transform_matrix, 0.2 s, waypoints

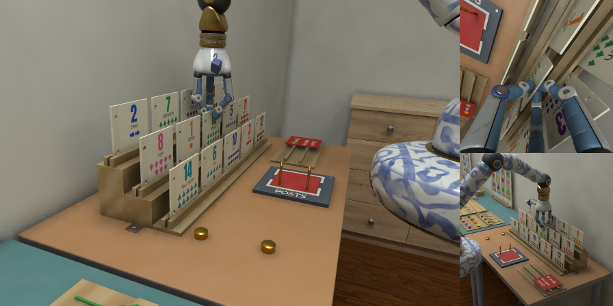R 597 1 145, 0 0 -100, 100 0 0, 4, tips 0 -13 147, 8 4 147, -7 4 147. Base. Camera 277 701 301, 34 -89 -31, -93 -37 5
matrix: 0.000 1.000 0.004 0.597 1.000 0.000 -0.002 0.001 -0.002 0.004 -1.000 0.145; gripper: 0.004; thumb: 0.000 -0.013 0.147; index: 0.008 0.004 0.147; middle: -0.007 0.004 0.147
base: 0.000 0.000 0.000

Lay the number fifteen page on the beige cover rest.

matrix: 0.004 1.000 -0.008 0.596 1.000 -0.004 0.009 0.001 0.009 -0.008 -1.000 0.154; gripper: 0.000; thumb: 0.000 -0.004 0.143; index: -0.004 -0.002 0.140; middle: 0.004 -0.002 0.140
